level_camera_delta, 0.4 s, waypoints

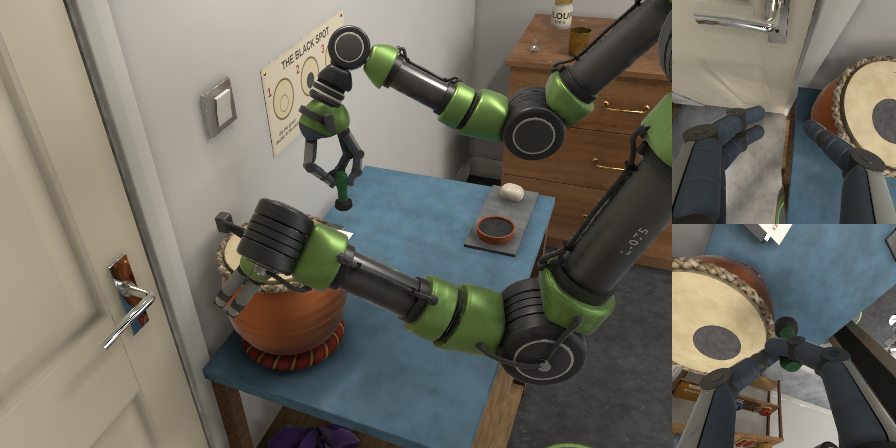R -49 623 1009, 12 97 -19, 94 -5 33, 0, tips 0 -10 142, 12 -9 134, -12 21 146. L -198 632 724, -52 82 23, 40 0 92, 40, tips 0 29 145, 12 -28 147, -12 -28 147. Base. Camera 1684, -5 58 81, 100 8 0

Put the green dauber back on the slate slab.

R624563596500496499500t500530482i500489489m500454467 L500500501500500500499t500500500i500500500m500500500 B500500500
